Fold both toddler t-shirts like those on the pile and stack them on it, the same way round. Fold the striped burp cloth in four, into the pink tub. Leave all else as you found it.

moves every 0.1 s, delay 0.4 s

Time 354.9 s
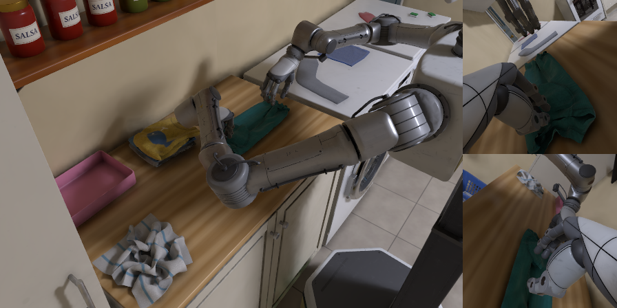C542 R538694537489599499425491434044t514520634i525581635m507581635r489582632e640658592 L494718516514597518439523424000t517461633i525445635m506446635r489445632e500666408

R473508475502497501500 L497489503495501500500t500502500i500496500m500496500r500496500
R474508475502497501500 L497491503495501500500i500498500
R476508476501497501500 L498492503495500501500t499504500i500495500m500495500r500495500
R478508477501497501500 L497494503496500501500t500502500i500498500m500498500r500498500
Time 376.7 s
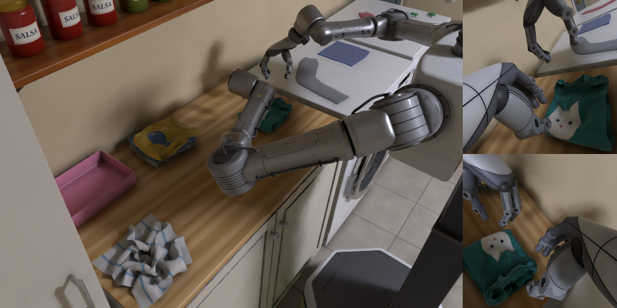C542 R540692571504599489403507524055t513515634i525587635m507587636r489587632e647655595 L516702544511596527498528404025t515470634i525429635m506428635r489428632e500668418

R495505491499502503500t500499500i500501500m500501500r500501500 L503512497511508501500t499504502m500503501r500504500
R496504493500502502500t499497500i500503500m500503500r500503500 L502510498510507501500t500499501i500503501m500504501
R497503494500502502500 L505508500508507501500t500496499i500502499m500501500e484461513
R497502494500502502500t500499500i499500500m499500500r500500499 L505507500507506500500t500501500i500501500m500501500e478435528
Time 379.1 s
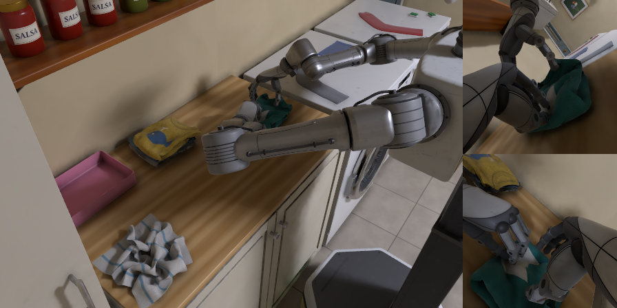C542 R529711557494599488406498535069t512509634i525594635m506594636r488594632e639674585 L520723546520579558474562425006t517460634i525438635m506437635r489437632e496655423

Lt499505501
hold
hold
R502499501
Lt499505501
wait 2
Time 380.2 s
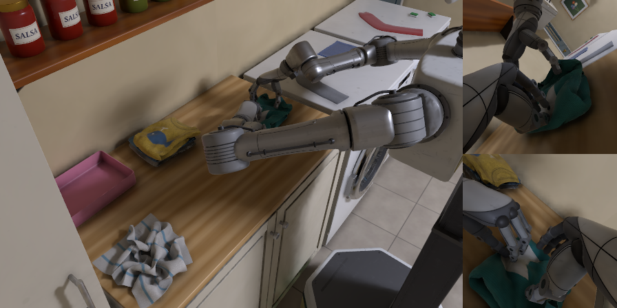C542 R529713557494599488406498535069t512509634i525594635m506594636r488594632e640675585 L520723546520579558474562426007t517461634i525438635m506437635r489437632e496655423

R510499510 Lt499505501
R509500509
R508499509
R508499509
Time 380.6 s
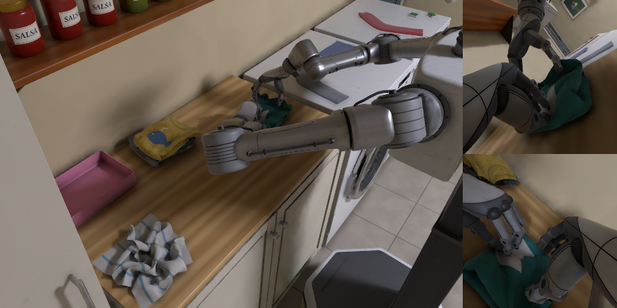C542 R533713562494599488406498535069t512509634i525594635m506594636r488594632e643674587 L520723546520579558474562426008t517461634i525438635m506437635r489437632e496655423

R507500508
R507502507
R506504507
R506505507 Lt499505501
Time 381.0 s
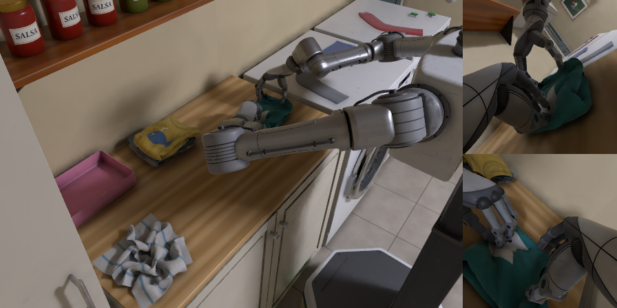C542 R536714566494599488406498535069t512509634i525594635m506594636r488594632e648672588 L520723546520579558474562426008t517462634i525438635m506437635r489437632e496655423

R506506506
R505506504
R504503502
R502501501
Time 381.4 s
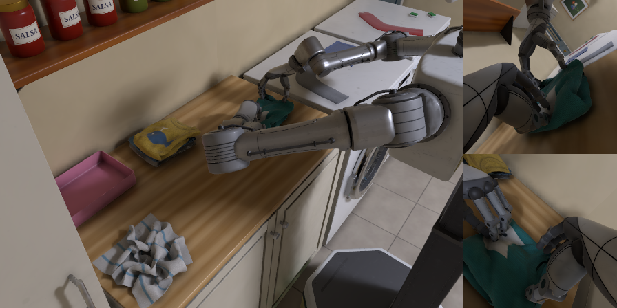C542 R539715569494599488406498535069t512509634i525594635m506594636r488594632e651672589 L520723546520579558474562426008t517462634i525438635m506437635r489437632e496655423

hold
hold
hold
hold
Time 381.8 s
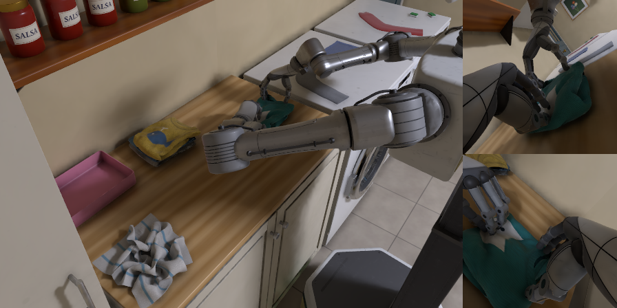C542 R540717571494599488406498535069t512509634i525594635m506594636r488594632e654673589 L520723546520579558474562426008t517462634i525438635m506437635r489437632e496655423

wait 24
Lt499505502
hold
hold
R501504499 Lt499505501
R501509500
R501510500
R501509500
R501507500
R501506500 Lt499505500
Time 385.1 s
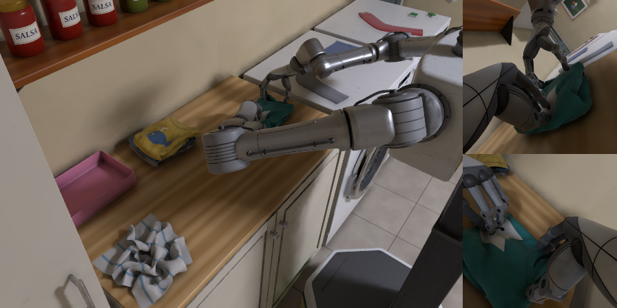C542 R540718571494599488406498535069t512509634i525594635m506594636r488594632e654673589 L520723546520579558474562426008t516461635i525438635m506437635r489437632e496655423

R501504500
R501503500
Lt499505501
hold
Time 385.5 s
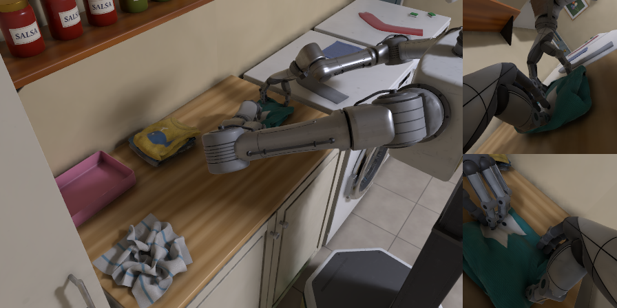C542 R540722571494599488406498535069t512509634i525594635m506594636r488594632e654676588 L520723546520579558474562426008t517461635i525438635m506437635r489437632e496655423

hold
hold
Rt500499500
hold
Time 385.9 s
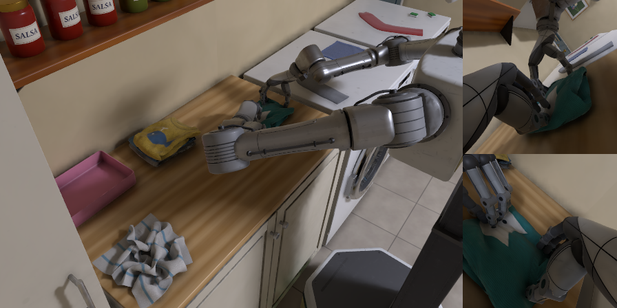C542 R540724571494599488406498535069t512508634i525594635m507594635r488594632e655676588 L520723546520579558474562426008t517462634i525438635m506437635r489437632e496655423

Rm501500499
hold
hold
hold
Rm499500501
hold
hold
hold
Lt499504502
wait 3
R501495499 L501494499498500500500
R501489499 L501488500495500501500e500502494
R501486500 L504485500494501502500t499504500e504516488
R501486500 L503485498494500502500t500500499i500499500m500499500
R501486500 L500484498492499502500t500498498i500498500r500499500
R501488500r500499500 L499485498490498502500m500499500
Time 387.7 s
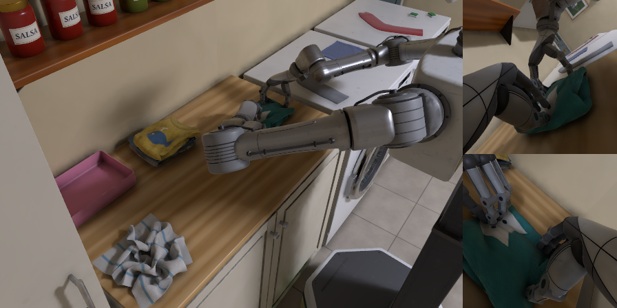C542 R540723571494599488406498535069t512508634i525594635m506594636r488594632e655676588 L520723546520579557474561425008t516462635i525438635m506437635r489437632e496654423

R501489501t500501500i500499500m500499500 L499484499489497503500i500498500m500498500r500498500
R502490501499499500500 L498486499488497503500t500502500i500498500m500497500r500497500
R502489501t500504500i500498500e499491504 L498485499487498502500
R501489501t500501500m500499500r500499500e498490504 L498486499487498502500t500502500i500498500m500498500r500498500
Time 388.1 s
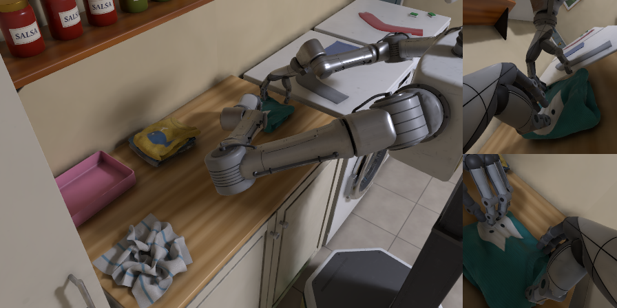C542 R541717571494599488406498535069t512508634i525594635m506594636r488594632e655673589 L520717545517586549473552419011t516464635i525437635m506437635r489436632e499664416

R500489502t500503500i500498500 L497487499488498503500e495483515
R500490502499499500500t500501500i500499500m500498500 L497488499488498503500t500502500i500498500m500498500r500498500
R500490502r500499500 L499489500488498502500i500498500
R501489502 L500490502488497502500t500502500i500498500m500498500r500498500
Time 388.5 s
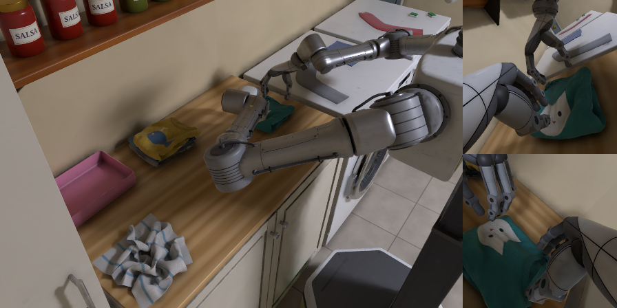C542 R541713572494599487406499534067t512509634i525593635m506593636r488593632e655670591 L518711544513594533475535410014t516465634i525434635m506434635r489433632e498661418

R501490503499500500500r500499500 L500492502492493500500t499504500i500496500m500496500r500496500
R500490503r500499500 L499494501496488498500t500502500i500498500m500498500r500498500
R499491503499499500500i500499500m500499500 L499495500498486498500t499505500i500495500m500495500r500496500
R499491503t500501500i500498500r500499500 L499495500499486498500t500502500i500498500m500498500r500498500
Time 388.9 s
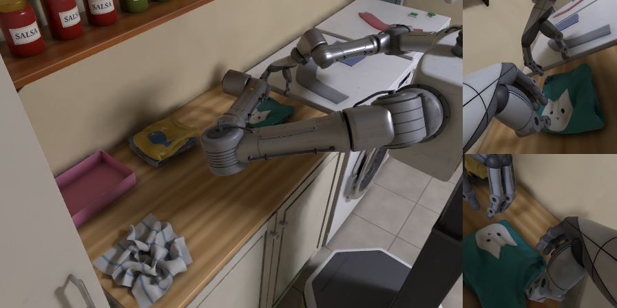C542 R541709573494599486406499534064t512511634i525591635m506591636r488592632e654667592 L517707543509598516477517404018t516467634i525432635m506432635r489431632e496653424

R500491503t500504500i500498500m500499500r500499500 L499494500499487498500t499505500i500495500m500495500r500495500
R500492504t500501500m500498500 L499495500498487498500t500502500i500498500m500499500r500498500
R499492505499499500500t500503500i500498500r500498500 L500496500498486497500t499504500i500496500m500496500r500496500
R499493505t500499500i500499500 L500496501499486497500t500502500i500499500m500498500r500498500
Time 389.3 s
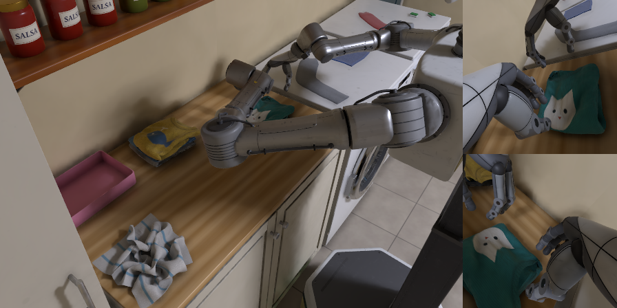C542 R540705575494599485406499533063t512511634i525591635m506591636r488591632e654664593 L516704544509599508492509401025t515470634i525429635m506428635r489428632e496652427

R500495502 L499496501499487498500t499505500i500496500m500495500r500495500
Rt500499500 L499496500498487498500t500502500i500498500m500499500r500499500
L499497500498486498500t499504500i500495500m500496500r500496500
L499497501498486498500t500501500i500498500m500499500r500499500
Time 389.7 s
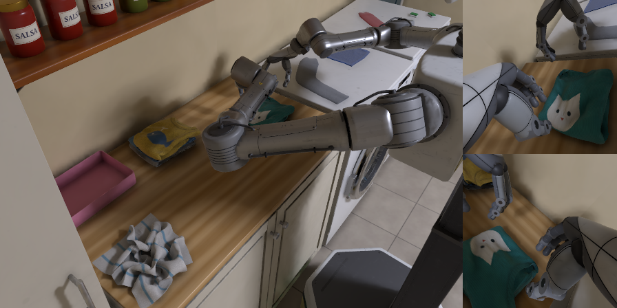C542 R540702577494599484405500532059t512513634i525589635m506589636r488590632e654662594 L515702544511599508513506401033t515474634i525424635m506425635r488424632e497655427

L499498501498487498500t499504500i500496500m500495500r500495500
L499499500499488498500t499507500i500494500m500493500r500493500
L500499500499492498500t499508500i500493500m500492500r500492500
hold
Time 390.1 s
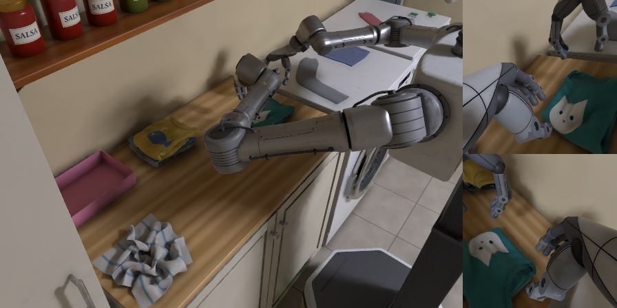C542 R540701577494599484405500532059t512513634i525588635m506589636r489589632e654661595 L515701545513599508533503406041t514478634i525421635m506421635r488420632e498658429

Lm500498500
hold
R499500499 L500501500r500501500
R492506498500500499500 L498506506
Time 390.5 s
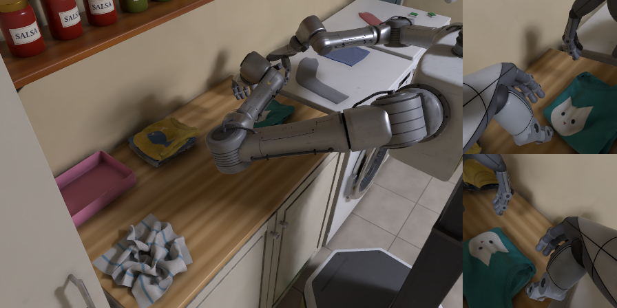C542 R540701577494599484405500532059t512513634i525588635m506589636r489589632e654661595 L514701545516598509549500413055t513485634i525414635m506413635r488413632e499660431

R485512498499499498500t500501500m500499500r500499500 L496512513499500500500t500499500
R481515498499499498500 L495515517498500499500i499501500m500501500
R481515498500499498500i500499500 L495515517498500499500r500501500e505500520
R483513497500499498500t500501500 L496513515498500499500t500495500i500503500e505500519
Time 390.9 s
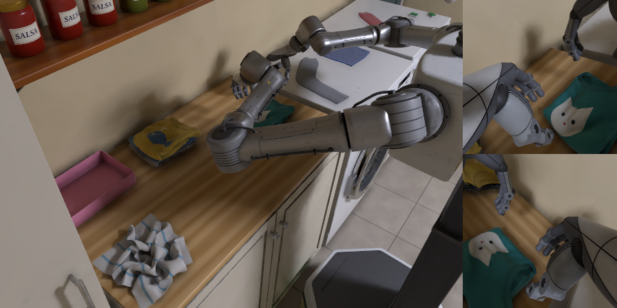C542 R539701577495599484405500532059t512513634i525588635m506589636r489589632e654661595 L514701546516598508549500413059t512487634i525412635m506411635r488411632e499660432

R485511496500499498500t500501500m500499500r500499500 L496511513498500499500t500499500i500501500m500501500
R487512497500499498500t500504500i500498500m500498500 L497512511t500497500i500502500
R489512498499499498500t500501500i500499500 L497511509499500500500t500501500i500500501m500502500r500501500
R492511498t500503500i500498500 L499511507498500499500m500501500
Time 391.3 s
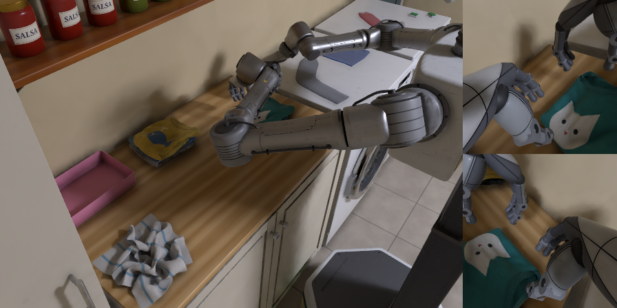C542 R531708577499598483405504530058t513514634i525588635m506588636r489588632e645663592 L511708553517598505549496413058t513486634i525413635m506412635r488412632e501661439

R496509499500500499500t500499500i501500500 L499510504t500501500
R499509499 L500509501i500500499
R500508499t500499500 L501508499500500500500
R501508499 L501508499
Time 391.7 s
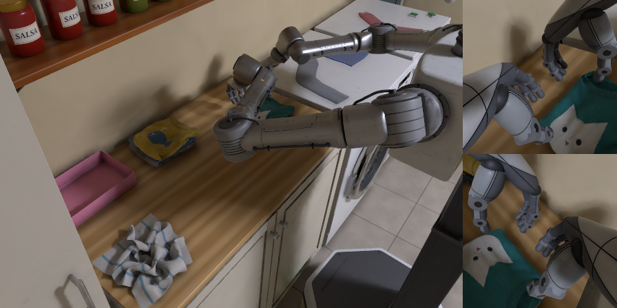C542 R525714576502598481405508529054t513516634i525586635m506586636r489588632e638665589 L510713558519598502548493413054t513484634i525414636m506413635r488413632e503663445

R501508499500500500500i499500500 L501509499
R501509499 L501508499
R501508499 L501507499
R501507499 L501507499
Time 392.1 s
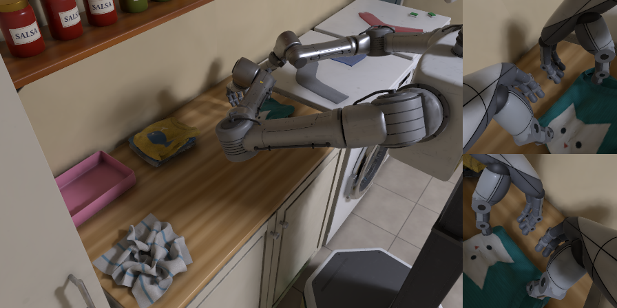C542 R525718576503598481405508529054t513515634i525586635m506586636r489588632e636666588 L510718559520598501548491413055t513485634i525414635m506414635r488413632e504664446

R501506499 L501507499
R500506499 L500506499
R500506500 L500505499
R501505500 L501505499
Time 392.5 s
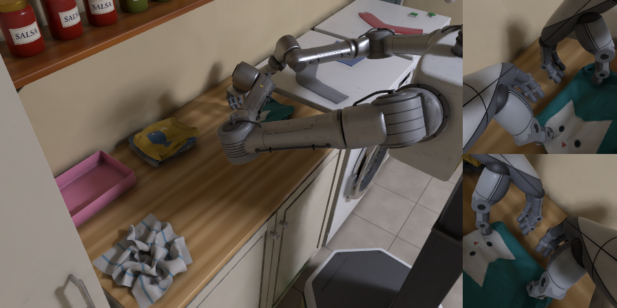C542 R525722576503598481405509529054t513515634i525586635m506586636r489588632e636668587 L510721559520598501548491413055t513485634i525414635m506414635r488413632e505666446

R501504499 L501504499
L501503499
Rm500501500
hold
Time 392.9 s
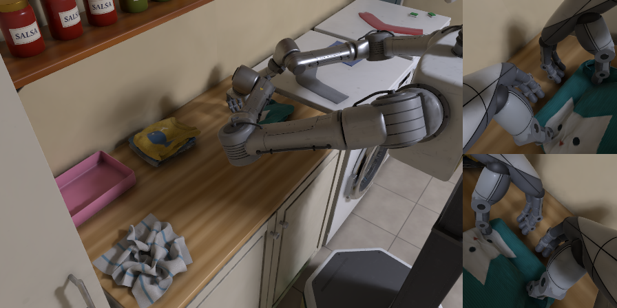C542 R524725576503598481405509529054t513515634i524586635m506586636r489588632e636670586 L510724559520598501548491413055t513485634i525414635m506414635r488413632e506668446

Rm501501500 Lt500499500
Rt500502500i500498500m501499500r500498500 Lt500498500i500501500m500501500r500502500
R502502499t500504500m500499500r500495500 L501501499500499500500t500497500r500505500
R503502499500500501500t501510499i500495500m500497500r500493500 L501501498t501489499i500505500m500503500r500506500
R504502499t501520497i500490499m500494499 L501501497t502478496i499511499m500506499
R504502499500500499500t502523495i499488498m500492499r500496500 L501501496t502475495i499514498m500508499r500503500
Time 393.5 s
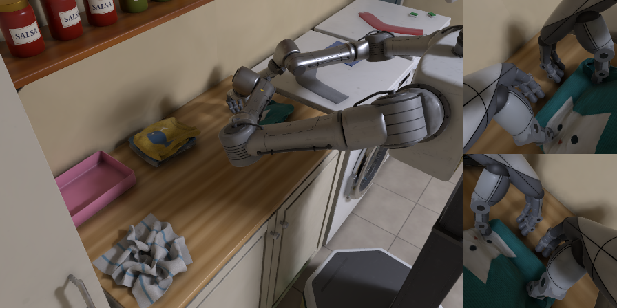C542 R524725576503598481405508529054t513515634i524586635m506586635r489587632e636671586 L510725559519598501548492413055t513485634i525414635m506414635r488413632e506669446

R503501499t502525494i499486497m500491498r500495500 L501501497t502474493i499516497m500510498r500504500
R502501499500501499500t500511498i500493499m500493500r500494500 L501501497499499500500t500487497i500509498m500508499r500507500
R503501499t498496502i501500501m500497501r500493500 Lt498501501i500502500m500505500r500508500
R504501499500501499500t497491503r500494500 L502500497t497509504i500497502m500502501r500507500
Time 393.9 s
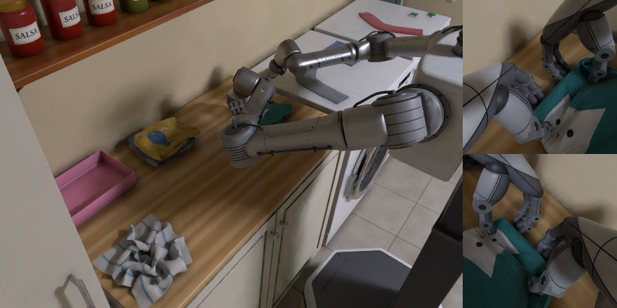C542 R525725575503598481405508529036t515527633i524578635m507581635r489581632e637671586 L510725558519598501549492413035t515471632i524422634m506418634r488419632e506669446

R504501499t497490503i500503501r500498500 L502500496499500500500t497510504i500496502m500500501r500503500
R504501499500500499500t498491503i500503501r500501500 Lt497511503i501496501m500499501r500499500
R504501499500500499500t498491503i500503501r500503500 L501500497499499499500t498512503i501496501r500497500
R503501499500501499500t499494502i500501501m500499501r500501500e498496501 L502500497499499499500t498508502i501499501m500500501r500499500
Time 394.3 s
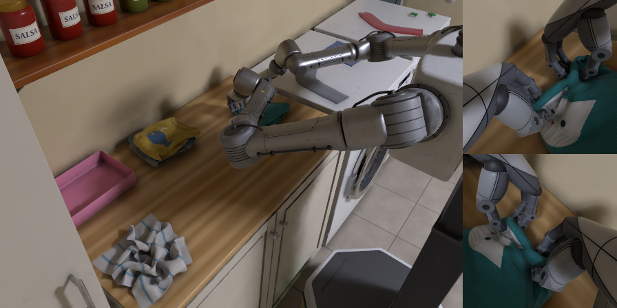C542 R526726575504598482405509529016t517539631i524570634m507574635r489574632e637671586 L510725557519598501550491414012t518457630i524432633m506427634r489426632e506669446

R503501498500501498500t500499500i500499500r500497500e497497500 L502501497t499503501i500499500m500499500r500503500
R504502498t500507499i500495499m500498500r500495500e498499500 L501501497499500500500t500495499i500503499m500501500r500505500
R504502498t501514496i499491497m500496498r500495500e499501500 L501501497498500500500t501486497i499507498m500504499
R504501498499500499500t502520494i499488497m500494498 L502501497t502477492i499513497m500507498
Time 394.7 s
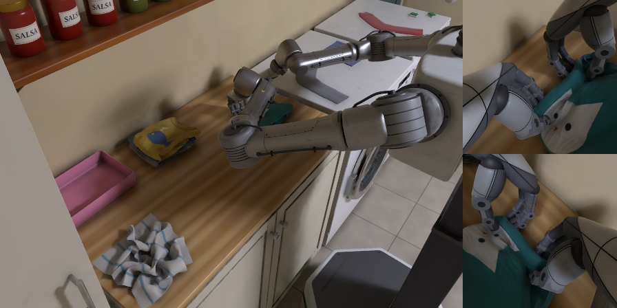C542 R527725575505598482405510530026t516532633i525574635m507574635r489574632e638671586 L510725556520598500550490414024t516467633i525427635m506426635r489426632e506669445

R503501499t502524491i499487496m499492498 L502500497499499500500t503469486i498518494m500510497
R502501499500501499500t502521490i499488496m499493498r500498500 Lt502475488i498515495m500509497r500502500
R503500499t501519491i499487496m500493498r500497500 L501500497t501481491r500503500
R503500499t501521490i498485495m500493498 L501500497499500499500t501480490i498515495m499507498r500503500
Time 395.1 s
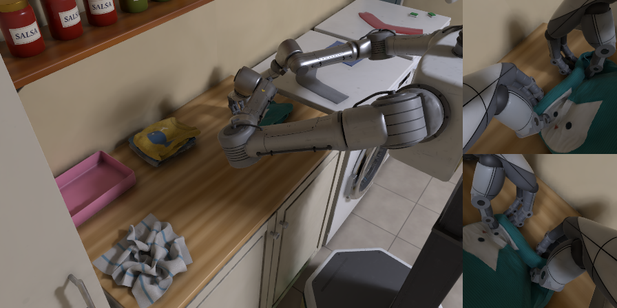C542 R528726575506598482406512531012t517540632i524567634m507571634r489569632e638669587 L511725555520598498550488414014t517460632i524432634m506429634r489430632e506669445

R503500499500500499500t502523488i498483494m500492497r500497500 L501500497t502479489i499517494m499509498r500503500
Rt502525487i498482493m500491497r500497500 Lt502478488r500503500
R503500499t502525487 L501500497t502477488i498518493m500509497
Rt502526487 Lt502477488m500509496r500502500
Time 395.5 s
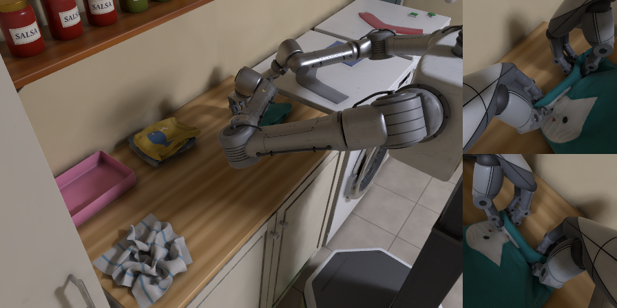C542 R529726575507598481406513531002t518547630i525565634m506566634r489566632e638669587 L511726555520598497551487415001t519451629i524435634m507433633r489433632e505669445

Rt503526487i497481493m499490497r500498499 Lt502476488i497519493r500502500
Rt503526486m499490496 Lt502476487m500510496
Rt503526486i497480492m499489496r500497499 Lt502476487i497520492r500502500
Rt503527486i497479492 Lt502476487
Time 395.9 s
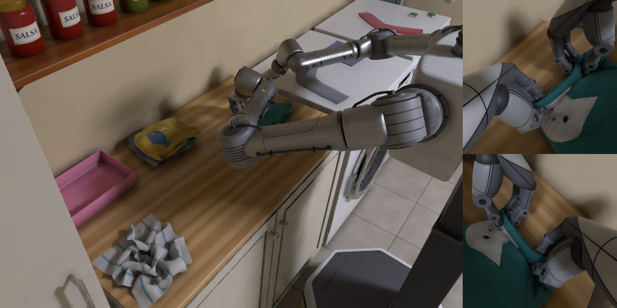C542 R530726575508598481406514531002t518547631i525565634m507566634r489564632e638669587 L512725554521598497551486415000t519451630i525435634m506434634r489436632e505669445

Rt503527486r500498500 Lt502476487
Rt503527486 Lt502475487i497521492m499510496
Rt503528485m500489496r500498500 Lt502475487
Rt503528484i498478491 Lt502475487m500511496
Rt503529484 Lt503474486i497522491r500502499
Rt503529484 Lt503474486
Rt503529484m500489495 Lt503474485m499512495
Rt503529484r500498500 Lt503474485
Rt503529484m499488495 L500500498t503474485
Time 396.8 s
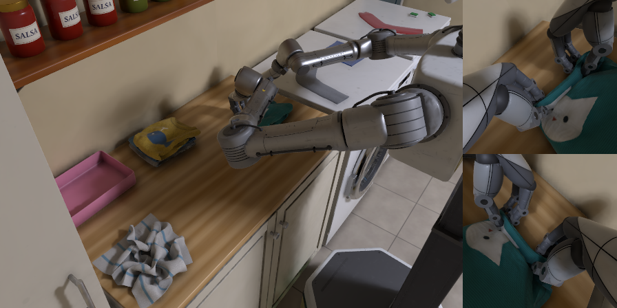C542 R530725575508598481406514531001t518547631i524565635m506565635r489561632e638669587 L512725554521598497551486415000t519450631i525435635m507435635r489438632e505669445

R502497499500500499500t503529484 L500496498499499500500t503474485r500501500e499494503
R502492499500500498500t503529484 L500493498498499500500t503473485
R502490499500500498500t503529484 L500490499498500499500t503473485i497523491
R501489499499500498500t502523489i498482493m500491496 L501489498t503473485r500501500
R501488499499500498500t501516494i498486496m500493498 L500488498499500499500t503473485
R501488499t501514495i498487496m500494498 L500489499498500499500t503473485i500524490
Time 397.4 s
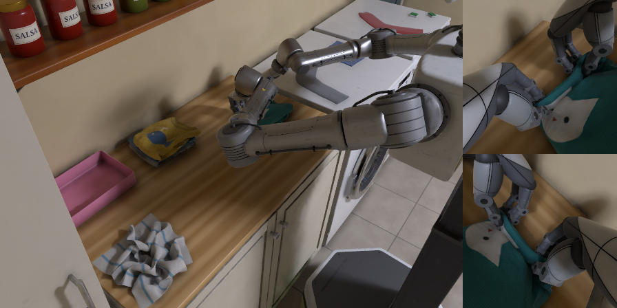C542 R530725575509598481406515531001t518547632i524565635m506564635r489560632e638669587 L512724554521598496551485415000t519450631i524435635m506436635r489440631e505668445

R502489499500500498500t502519492i498485495m500492497r500498499 L501489499498500499500t503473485
R502489500499500498500t502524489i498482493m500491496 L502489499498500499500t503473485m500511495r500501500
R501489500499500498500t503527487i497480492m500490496 L501489499498500500500t503473485
R501490499499500498500t503530484i497478491m500489495 L500488499498500499500t503473485i492521491
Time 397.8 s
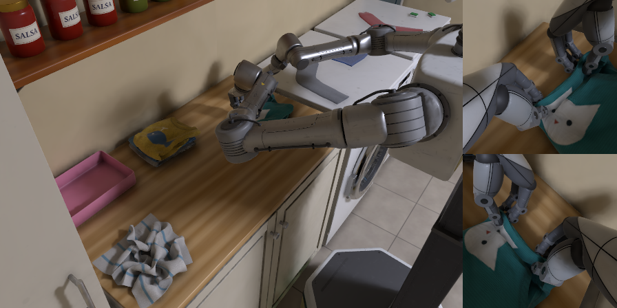C542 R530720574512597480407518531002t518546632i525565636m506564635r489560632e637666588 L512720553523597494551483416000t519450631i522434636m506437635r489441631e504665445

R501489499500500498500t504532483i497477490m500488495 L500489498t503473485m499512495r500501500
R501489499500500498500t504532483r500498500 L501489498498500499500t503473485
R501489499499500498500t504532482m500487494 L501489498t503473485i497524490
R502490499499500498500t504532482i496476490 L500489499498500499500t503473485i498525489
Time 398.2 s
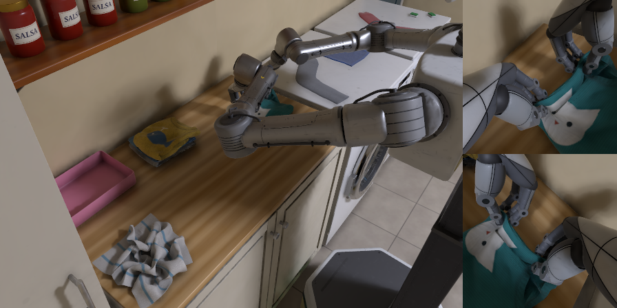C542 R531716574514597479407521531001t518546633i524565636m506564635r489559632e636663589 L512716553524597491551480416000t519449631i529437635m507437635r489442631e503662447

R502493500t504532482 L500493499t503473484r500501500
R501497500t504532482r500498499 Lt503472484i490520491m500513494
Rt504533482 Lt503472484
Rt504533482 Lt503472484
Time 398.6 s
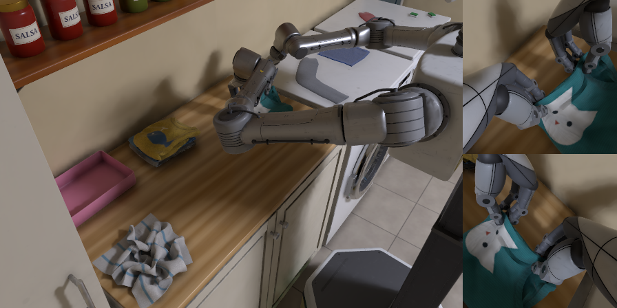C542 R531712574517596478408524531001t518546633i525564636m507564636r489559632e635660590 L512712553525596489550477417000t519449631i529437636m506437635r489443631e502659448

Rt504533482i499475489 Lt503473484i493523490
Rt504533482 Lt503473484
Rt504533482 Lt503472484
Rt504533482 Lt503472484i488518491r500501500
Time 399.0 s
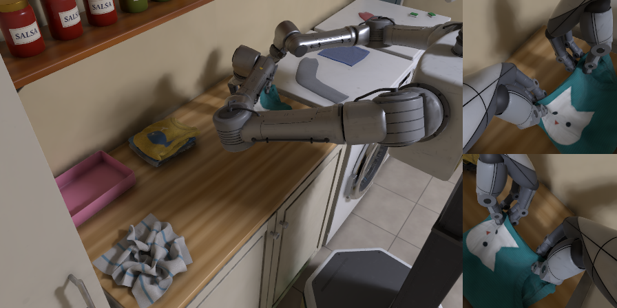C542 R531711574518596478408524531001t518546633i522565636m507563635r489558632e634659590 L512711553526596488550476417000t519448631i528437636m507437635r489443631e502657448

Rt504533482 Lt503472484
Rt504533482 Lt503473484i491522490
Rt504533482 Lt503472484i497526489
Rt504533482 Lt503472484
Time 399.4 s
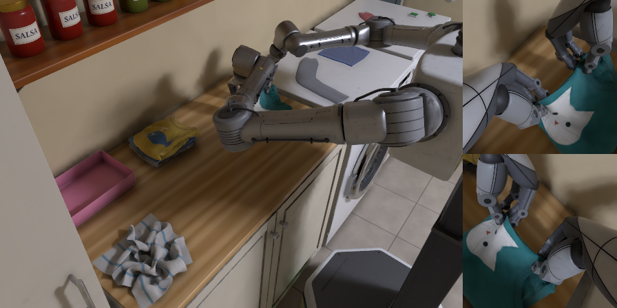C542 R531711574518596478408524531000t518546633i518564636m506562635r489558631e634659590 L512711553526596488550476417000t519448631i532439635m507437635r489443631e502657448

Rt504533482 Lt503472484m499513494
Rt504533482 Lt503472484i490522490
Rt504533482 Lt503472484i489520491
Rt504533482 Lt503472484
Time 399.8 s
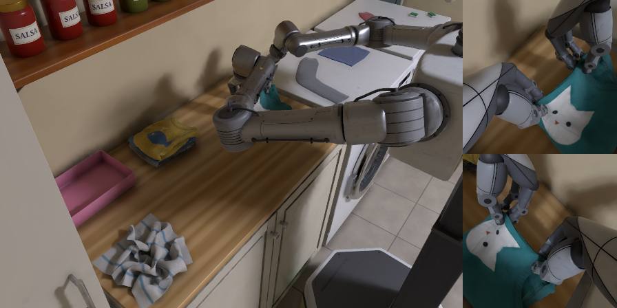C542 R531711574518596478408524531000t518546633i518564636m506562635r489558631e634659590 L512711553526596488550476417000t519448631i528436636m507437635r489444631e502657448

Rt504533482 Lt503473484i490522490m499514494
Rt504533482 Lt503472484i494525489
Rt504533482 Lt503472484
Rt504533482 Lt503472484r500501500
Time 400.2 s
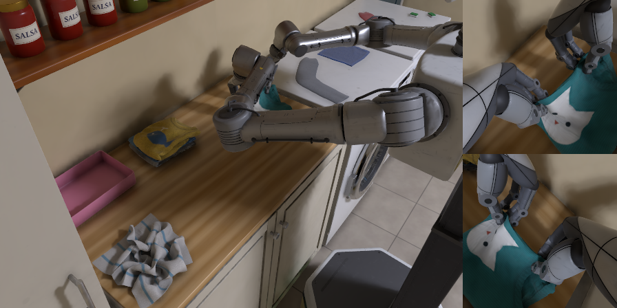C542 R531711574518596478408524531000t518546633i518564636m506562635r489558631e634659590 L512711553526596488550476417000t519448631i528437636m507437636r489444631e502657448

Rt504533482 Lt503471484i489521491
Rt504533482 Lt503471484i488520491
Rt504533482 Lt503471483r500501500
Rt504533482 Lt503471483i489521490m500515493
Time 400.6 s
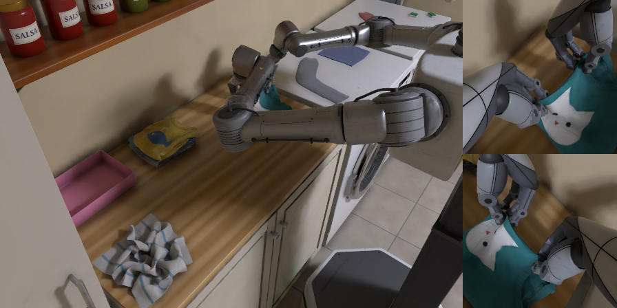C542 R531711574518596478408524531000t518546633i518564636m506562635r489558631e634659590 L512710553526596488550476417000t519448631i533440635m506437636r489444631e502657448

Rt504533482 Lt503471483i492525489
Rt504533482 Lt503471483
Rt504533482 Lt503471483
Rt504533482 Lt503471483i493526488
Rt504533482 Lt503471483
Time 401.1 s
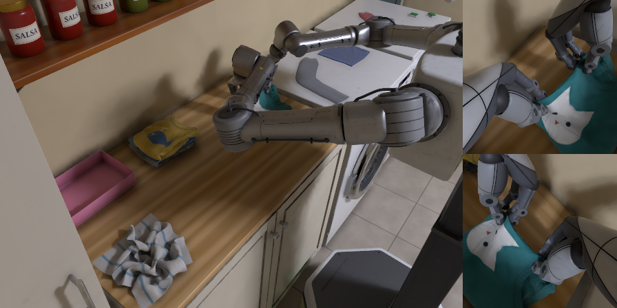C542 R531711574518596478408524531000t518546633i518564636m506562635r489558631e634659590 L512711553526596488550476417000t519447632i528436637m506437636r489445632e502657448

Rt504533482 Lt503471483
Rt504533482 Lt503471483
Rt504533482 Lt503471483
R502498499t504533482 L501498498t503471483
R503495498500500499500t504533482 L502495497t503471483
R504492497t504533482 L503492496499500499500t503471483
R505491496499500498500t504533482 L504491495498500499500t503471483
R505491496t504533482 L504491495498500499500t503471483
R505491497500500498500t504533482 L504491496498500499500t503471483
R505491497500500498500t504533482 L504491496t503471483
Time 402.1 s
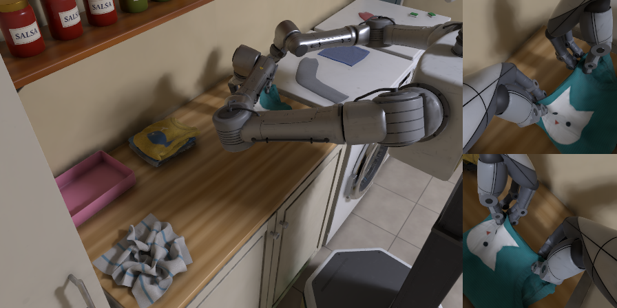C542 R531710574518596478408525531000t518546633i518564636m506562635r489558631e634658590 L513710553526596488550476417000t519447632i528436637m507437636r489445632e502657448

R505491497499500498500t504533482 L504491496498500499500t503471483
R505491497499500498500t504533482 L503491495t503471483
R505491496499500498500t504533482 L503491495498500499500t503471483
R504492497500500498500t504533482 L503492496t503471483
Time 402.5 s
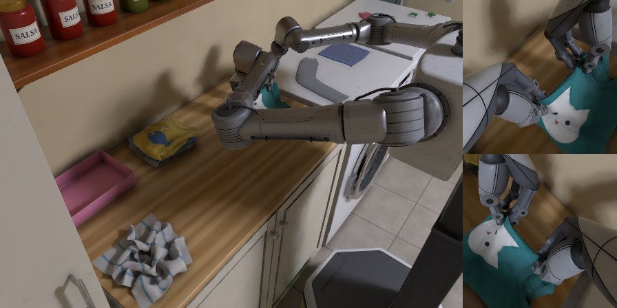C542 R533707572521595477409527531000t518546633i518564636m506562635r489558631e634656591 L515706551528595485550472418000t519447632i528436637m507437636r489445632e501655448

Rt504533482 Lt503471483
Rt504533482 Lt503471483
Rt504533482 L500499499t503471483
Rt504533482 Lt503471483
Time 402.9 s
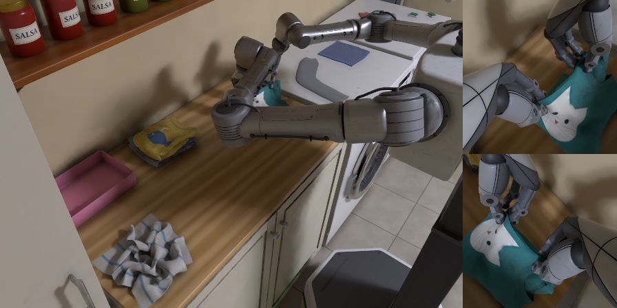C542 R535703571523594476409530530000t518546633i518564636m506562635r489558631e634654592 L516703550529594483549470418000t519447632i528436637m507437636r489445632e501653449

Rt504533482 Lt503471483
Rt504533482 Lt503471483
Rt504533482 L500499498t503471483
Rt504533482 Lt503471483
Rt504533482 Lt503471483
R500501499t504533482 L499500498t503471483
R496503498499499498500t504533482 L496502497498499499500t503471483
R492505497499498497500t504533482 L493505495497498498500t503471483
